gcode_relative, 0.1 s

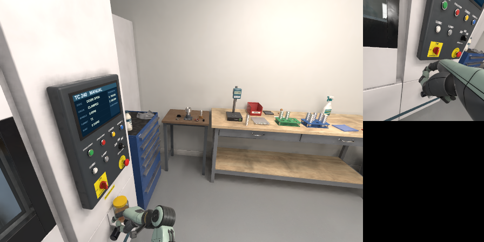R 488 -436 137, 36 28 -89, 85 -49 19, 0, tips 41 93 113, 37 132 145, 7 48 77, -13 45 71. Base. Head -67 22. Camera 66 -86 863, 36 -85 -38, -92 -39 0

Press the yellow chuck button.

G91 G1 X10.2 Y-15.5 Z13.7 A1.1 B-1.4 C-2.1 S0.0
